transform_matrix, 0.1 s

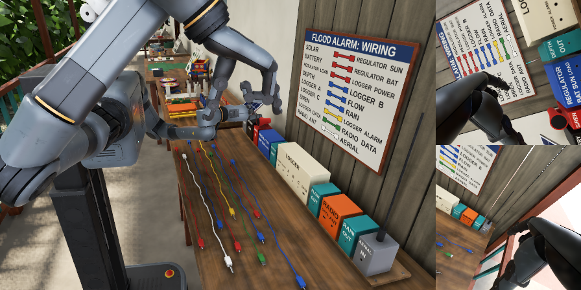R 383 -470 1342, 0 0 -100, 100 0 0, 71, tips 17 -13 122, 29 105 124, 6 44 75, -13 40 67. L 550 244 1063, 51 83 -23, -86 47 -21, 71, tips 17 13 122, 29 -105 123, 6 -44 75, -13 -40 67. Base. Camera 289 -891 1499, 10 89 -45, 99 -12 -1
right matrix: 0.000 1.000 0.000 0.383 1.000 0.000 0.001 -0.470 0.001 0.000 -1.000 1.342; gripper: 0.071; thumb: 0.017 -0.013 0.122; index: 0.029 0.105 0.124; middle: 0.006 0.044 0.075; ring: -0.013 0.040 0.067
left matrix: 0.065 -0.860 0.505 0.550 -0.304 0.465 0.831 0.244 -0.950 -0.208 -0.232 1.063; gripper: 0.071; thumb: 0.017 0.013 0.122; index: 0.029 -0.105 0.123; middle: 0.006 -0.044 0.075; ring: -0.013 -0.040 0.067
base: 0.000 0.000 0.000

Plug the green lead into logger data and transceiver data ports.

right matrix: 0.001 1.000 0.000 0.384 1.000 -0.001 0.000 -0.470 0.000 0.000 -1.000 1.342; index: 0.029 0.105 0.123
left matrix: 0.113 -0.948 0.297 0.504 -0.515 0.199 0.833 0.276 -0.850 -0.247 -0.466 1.023
